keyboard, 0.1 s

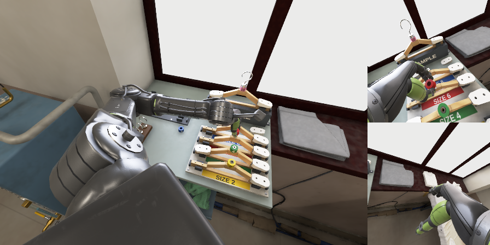R 517 241 154, 0 100 0, 81 0 59, 96, tips 15 -12 123, 21 106 124, 4 106 125, -13 107 122, -28 104 102. L 208 507 413, 29 96 -7, -31 2 -95, 20, tips 15 -29 124, 24 -63 126, 7 -65 125, -10 -43 56, -22 -42 51. Base. Head 54 48. Camera 640, 0 74 67, 100 0 0

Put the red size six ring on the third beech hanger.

L> d1 f2 x15
